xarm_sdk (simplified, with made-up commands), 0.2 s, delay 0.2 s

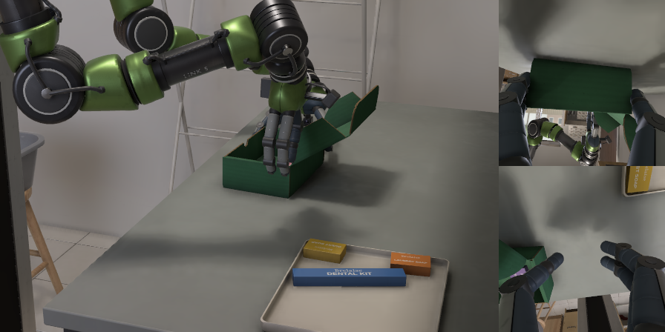R 497 -16 109, -2 -4 -100, -12 -99 4, 50, tips 0 -34 145, 12 33 147, -12 33 147. L 457 288 40, -9 -83 -56, 99 -11 0, 126, tips 0 74 145, 12 -71 147, -12 -75 145. Base. Camera 721 -1247 558, -21 91 -35, 97 23 2
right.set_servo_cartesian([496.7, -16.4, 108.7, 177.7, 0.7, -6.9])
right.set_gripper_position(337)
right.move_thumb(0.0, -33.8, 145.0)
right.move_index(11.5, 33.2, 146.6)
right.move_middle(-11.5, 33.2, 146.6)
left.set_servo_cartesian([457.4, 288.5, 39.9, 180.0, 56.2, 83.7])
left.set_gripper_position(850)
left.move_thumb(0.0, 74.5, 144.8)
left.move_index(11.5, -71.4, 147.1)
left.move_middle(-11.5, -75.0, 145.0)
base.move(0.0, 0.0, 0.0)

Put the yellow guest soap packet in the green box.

right.set_servo_cartesian([561.1, -100.8, 91.3, 178.8, 0.3, -5.2])
right.set_gripper_position(340)
right.move_thumb(0.0, -34.0, 145.0)
right.move_index(11.5, 33.8, 146.6)
right.move_middle(-11.5, 33.8, 146.7)
left.set_servo_cartesian([457.4, 288.4, 39.6, 179.9, 56.2, 83.6])
left.set_gripper_position(781)
left.move_thumb(0.0, 62.2, 148.3)
left.move_index(11.5, -59.0, 150.2)
left.move_middle(-11.5, -68.9, 147.3)
base.move(0.0, -0.1, 0.0)
